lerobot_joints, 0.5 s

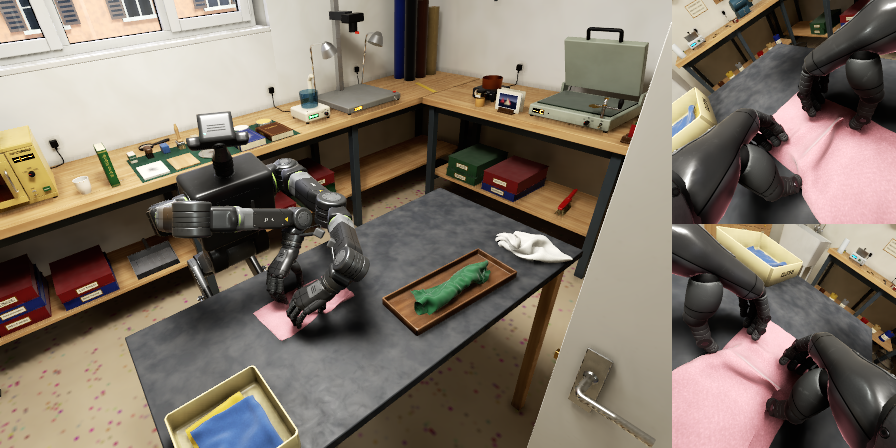R joints 124 1 -111 99 92 -104 170, 470 -24 26, 23 0 -97, 25 -97 6, 50, tips 15 14 124, 21 80 126, 4 80 125, -12 80 122, -28 82 109. L joints 99 -2 -79 28 122 -97 -72, 565 -29 26, -23 3 -97, 35 94 -6, 51, tips 15 -14 124, 21 -79 125, 4 -80 125, -12 -80 122, -27 -82 109. Torso joints 178. Base. Camera 1288 -392 823, -70 47 -54, 59 80 -8
{"right_j1.pos": 124.2, "right_j2.pos": 0.6, "right_j3.pos": -111.2, "right_j4.pos": 99.1, "right_j5.pos": 92.0, "right_j6.pos": -104.4, "right_j7.pos": 170.3, "right_grip.pos": 52, "right_thumb_x.pos": 15.1, "right_thumb_y.pos": 14.4, "right_thumb_z.pos": 124.4, "right_index_x.pos": 21.4, "right_index_y.pos": 79.7, "right_index_z.pos": 125.6, "right_middle_x.pos": 3.9, "right_middle_y.pos": 79.5, "right_middle_z.pos": 125.1, "right_ring_x.pos": -12.4, "right_ring_y.pos": 80.1, "right_ring_z.pos": 122.0, "right_little_x.pos": -27.8, "right_little_y.pos": 82.2, "right_little_z.pos": 109.1, "left_j1.pos": 99.1, "left_j2.pos": -2.2, "left_j3.pos": -79.3, "left_j4.pos": 27.9, "left_j5.pos": 122.4, "left_j6.pos": -97.4, "left_j7.pos": -72.1, "left_grip.pos": 53, "left_thumb_x.pos": 15.3, "left_thumb_y.pos": -13.8, "left_thumb_z.pos": 124.1, "left_index_x.pos": 20.6, "left_index_y.pos": -79.5, "left_index_z.pos": 125.0, "left_middle_x.pos": 3.9, "left_middle_y.pos": -79.7, "left_middle_z.pos": 125.3, "left_ring_x.pos": -12.4, "left_ring_y.pos": -79.9, "left_ring_z.pos": 121.8, "left_little_x.pos": -27.5, "left_little_y.pos": -82.0, "left_little_z.pos": 109.2, "t1.pos": 177.8, "forward.pos": 0.0, "left.pos": 0.0, "turn_left.pos": 0.0}

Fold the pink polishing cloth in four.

{"right_j1.pos": 125.7, "right_j2.pos": -1.0, "right_j3.pos": -111.9, "right_j4.pos": 98.8, "right_j5.pos": 96.4, "right_j6.pos": -104.6, "right_j7.pos": 172.4, "right_grip.pos": 52, "right_thumb_x.pos": 15.0, "right_thumb_y.pos": 14.4, "right_thumb_z.pos": 124.4, "right_index_x.pos": 21.4, "right_index_y.pos": 79.6, "right_index_z.pos": 125.6, "right_middle_x.pos": 3.8, "right_middle_y.pos": 79.6, "right_middle_z.pos": 124.9, "right_ring_x.pos": -12.3, "right_ring_y.pos": 80.3, "right_ring_z.pos": 122.0, "right_little_x.pos": -28.3, "right_little_y.pos": 81.9, "right_little_z.pos": 109.6, "left_j1.pos": 98.5, "left_j2.pos": 1.3, "left_j3.pos": -78.5, "left_j4.pos": 33.9, "left_j5.pos": 122.4, "left_j6.pos": -93.2, "left_j7.pos": -68.8, "left_grip.pos": 53, "left_thumb_x.pos": 15.3, "left_thumb_y.pos": -13.8, "left_thumb_z.pos": 124.1, "left_index_x.pos": 20.8, "left_index_y.pos": -79.8, "left_index_z.pos": 124.7, "left_middle_x.pos": 4.4, "left_middle_y.pos": -80.2, "left_middle_z.pos": 125.2, "left_ring_x.pos": -12.5, "left_ring_y.pos": -80.1, "left_ring_z.pos": 121.8, "left_little_x.pos": -27.4, "left_little_y.pos": -82.0, "left_little_z.pos": 109.2, "t1.pos": 177.5, "forward.pos": 0.0, "left.pos": 0.0, "turn_left.pos": 0.0}
